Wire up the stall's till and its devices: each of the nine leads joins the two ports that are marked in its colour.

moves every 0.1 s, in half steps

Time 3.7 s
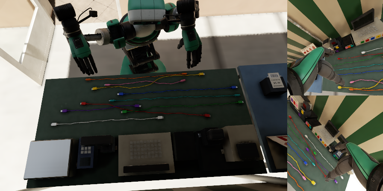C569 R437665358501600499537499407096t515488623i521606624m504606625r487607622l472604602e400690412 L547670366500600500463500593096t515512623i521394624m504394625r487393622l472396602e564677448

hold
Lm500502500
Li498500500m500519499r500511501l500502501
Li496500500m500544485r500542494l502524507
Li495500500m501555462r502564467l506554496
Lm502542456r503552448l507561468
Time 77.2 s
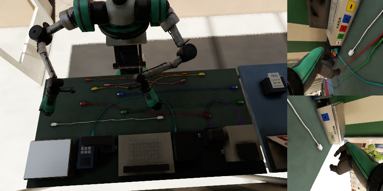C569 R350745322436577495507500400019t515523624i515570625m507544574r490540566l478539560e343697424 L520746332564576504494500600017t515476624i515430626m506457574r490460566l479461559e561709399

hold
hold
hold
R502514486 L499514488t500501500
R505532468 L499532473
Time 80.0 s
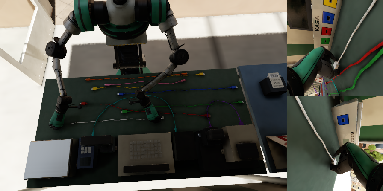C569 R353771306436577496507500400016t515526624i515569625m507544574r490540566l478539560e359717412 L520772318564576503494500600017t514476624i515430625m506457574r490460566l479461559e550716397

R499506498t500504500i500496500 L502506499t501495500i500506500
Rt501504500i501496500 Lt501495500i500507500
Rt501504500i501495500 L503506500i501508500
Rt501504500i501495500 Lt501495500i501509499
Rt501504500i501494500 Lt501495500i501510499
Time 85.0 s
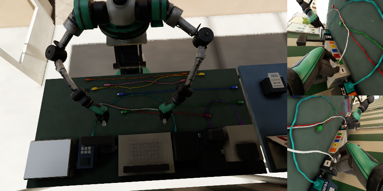C569 R439748305505576435600499507005t515533624i515563626m507544565r490542558l478542552e363713402 L528750309500578437600502503006t514468624i515438626m507455563r490457556l478459551e582694414

R533532461500488500500t501509497i501491497r500501499l501500500 L500518477m500500502
R509520473t502510497i502489497m500501499l501500499 L500512484
Rt501509498i501491498r500501498
Rt501506498i501493498r500500499
Rm500500501l500500501
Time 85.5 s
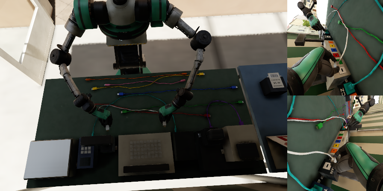C569 R442751300508576435599499511006t515533624i515562626m507545564r490543556l479542551e370715397 L528752307500578437600501502006t514468624i515438626m507455565r490457557l478459552e579697412

Rr500500501
Rt501507498i501494498
R499500498
hold
hold
hold
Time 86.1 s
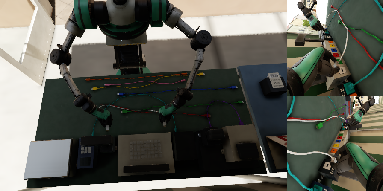C569 R442751300507576435599499511006t515532624i515562625m507545565r490543557l478542552e370715397 L528752307500578437600501502006t514468624i515438626m507455565r490457557l478459552e579697412

R496510498500502500500t501509498i501492498 L502510496t501490497i502510497l501500501
R493526495500504500500m500500499r500500499l500500499 L505524491503498500500i502511497m500500499r500500499l501500500
R493542491499506498500t501510498i501491498 L506540485504496502500
R493548485499508498500 L507546479504496502500l500500499
R499540483500506497500m500500499 L502540476503496500500m500500499
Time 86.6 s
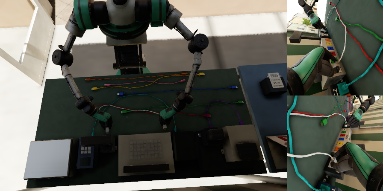C569 R440760298505576435600499506005t515533624i515563626m507545564r490543557l478542551e371717398 L529761303500579439600502504005t514467624i516438626m507455564r490457557l478459551e576700409

R504524482500504497500 L499526476
R506512485499504498500 L498512481500498500500t501489497i501512496
R501504489 L499506488t501490498i501511497
R502500496
R502498499
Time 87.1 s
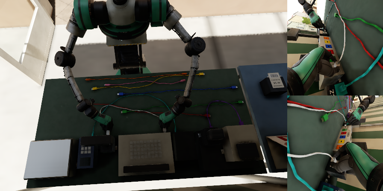C569 R441762295504576435600497504005t515533624i515563626m507545563r490543557l478542551e375719396 L529764300501580440600502505005t514468624i515438626m507455563r490457557l478459551e572703406

hold
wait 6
R502500499 L499500498500498500500
R503502498501502502500 L496502495497498500500
R505502496 L495502494
R503502495 L495502494
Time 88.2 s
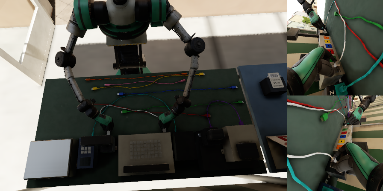C569 R442763294503576435600498503005t515533624i515563626m507545563r490543557l478542551e376719395 L529764299502579439600502506005t514467625i515438626m507455563r490457557l478459551e572703405

R502502493 L498502494
R501502494 L499502496
R501500494 L501500494
R498498494 L502498493t501488496i502512496
R498498491 L504498492t501486496i502514496
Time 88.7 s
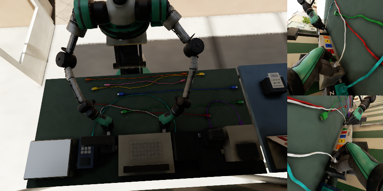C569 R442763293503576435600498503005t515533625i515563626m507545563r490543557l478542551e377719394 L528764298502579439600502506005t515467625i515438626m507455563r490457557l478459551e570704404

R497500490t502511496i502489497r500501499 L504500489t501484495i503515495
Rt501513495i502487496 L503500490t501483494i503518494
Rt501515495i502485495 Lt501481493i503520493
Rt501516494i503483494 Lt501480492i503522491
Rt501518493i503481493 Li503522492
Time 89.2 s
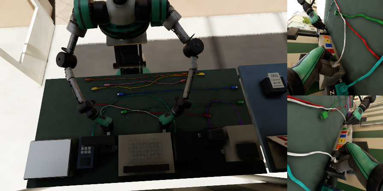C569 R442763293504576435600498503005t516534624i516562626m507545563r490543556l478542551e378719394 L529764297502579439600502506004t516467624i515439626m507455563r490457557l478459551e570704404

Rt502523491i504477491 L502500493502498499500t501477491i504525490
R496498488507500502500t502528488i504472488 L504498489507500499500t502471487i506530486
R494494482516498500500t502529487i505471487 L505496486514502502500t502470487i503531485
R493492478520498500500 L502496483517502502500
R493496478516500500500 L506496478514500502500t504470487
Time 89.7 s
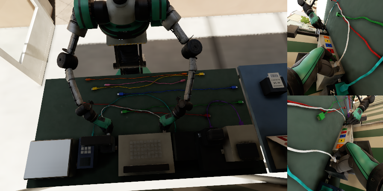C569 R441762292504582442600498505004t516535623i516562626m507545563r490543556l478542551e381717391 L529763297500584445600503505004t515466624i517439626m507455563r490457557l478459551e567703400

R494506482496500501500 L507504479496500498500e493496491
R495516487474500500500 L508514484475500497500e516510518
R494520489463502498500 L507520489462500497500
R494516489466502499500e476520531 L507516489463498498500
R496506485490502500500 L506506485489498499500
